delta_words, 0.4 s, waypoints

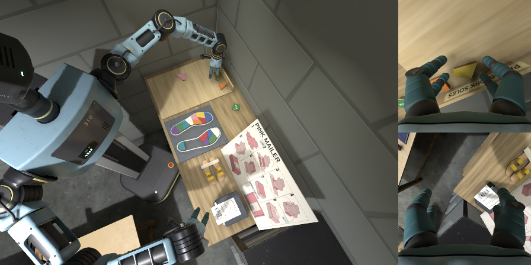R -54 737 -86, 0 100 0, 45 0 89, 112, tips 19 -66 131, 19 66 131, -19 66 131, -19 -66 131. L 43 919 751, -11 99 1, 13 0 99, 61, tips 19 39 131, 19 -39 131, -19 -38 131, -19 39 131. Base. Camera 975, -5 93 36, 100 5 0

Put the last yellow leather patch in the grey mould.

R right 0 tipaway 0 L right 1 down 21 near 1 close 5t500495500i500505500m500505500r500495500 B500500500
